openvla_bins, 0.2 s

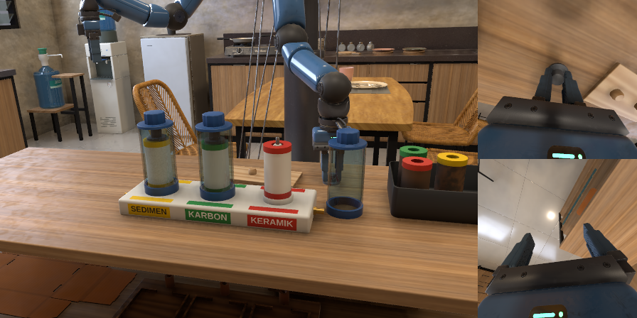R -497 -352 1454, 4 95 32, 39 28 -88, 94. L 236 41 1064, 4 95 32, -100 2 8, 23. Base. Camera 409, -4 -95 -32

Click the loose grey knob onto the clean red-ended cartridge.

128 128 128 128 128 128 255 128 128 128 128 128 128 1 128 128 128
